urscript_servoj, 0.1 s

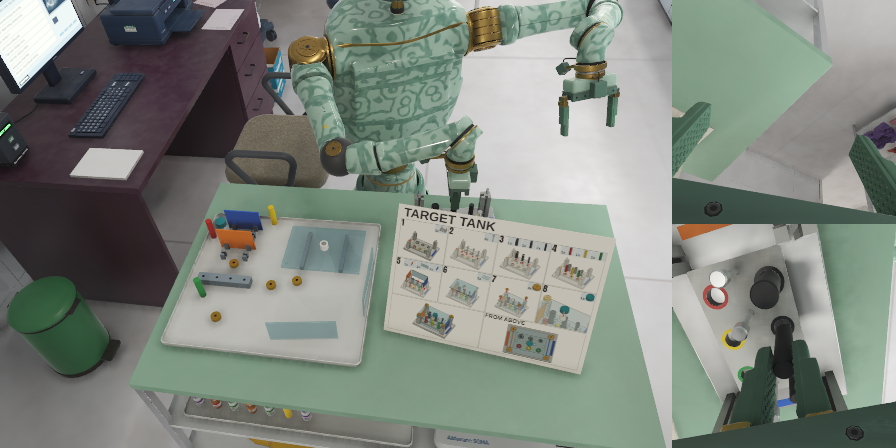R joints 79 3 -73 87 117 -131 53, 455 40 95, 0 0 -100, -96 28 0, 15. L joints 135 85 -110 127 119 -102 74, 428 378 231, 38 0 -92, 0 100 0, 110. Torso joints 307. Base. Camera 1342 -380 1056, -68 9 -73, 21 97 -8
servoj([1.3874, 0.0564, -1.2709, 1.5205, 2.0469, -2.2860, 0.9169]) # right
rq_move(221) # right
servoj([2.3603, 1.4806, -1.9225, 2.2209, 2.0780, -1.7751, 1.2936]) # left
rq_move(0) # left
set_torso([0.307])
set_base([0.000, 0.000, 0.0000])

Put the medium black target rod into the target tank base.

servoj([1.3707, 0.0657, -1.2659, 1.5279, 2.0247, -2.2779, 0.9037]) # right
rq_move(255) # right
set_base([0.000, 0.000, -0.0001])
